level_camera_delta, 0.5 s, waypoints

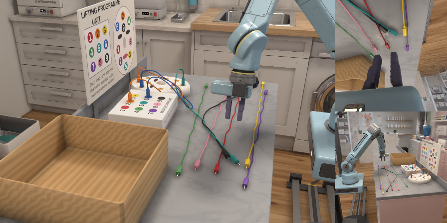R 187 426 844, -9 97 -22, 93 0 -36, 20. Base. Camera 554, 0 44 90, 100 0 0

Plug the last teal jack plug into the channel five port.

R501571485466433502500
